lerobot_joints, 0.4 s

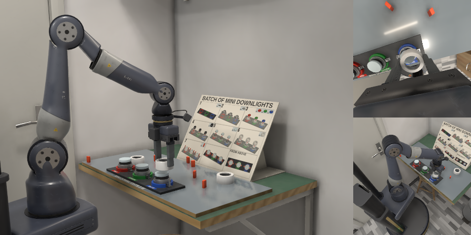R joints 36 17 102 0 61 -21, 347 -212 104, 0 0 -100, -26 -96 0, 58. Torso joints 425. Base. Camera -649 -1051 453, 78 61 -16, 61 -79 -3
{"j1.pos": 36.4, "j2.pos": 17.0, "j3.pos": 102.2, "j4.pos": -0.2, "j5.pos": 60.7, "j6.pos": -21.0, "grip.pos": 52, "t1.pos": 424.9, "forward.pos": 0.0, "left.pos": 0.0, "turn_left.pos": 0.0}

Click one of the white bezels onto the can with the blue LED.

{"j1.pos": 34.3, "j2.pos": 16.6, "j3.pos": 103.7, "j4.pos": 0.0, "j5.pos": 59.8, "j6.pos": -18.9, "grip.pos": 43, "t1.pos": 424.9, "forward.pos": -0.1, "left.pos": -0.3, "turn_left.pos": 0.0}
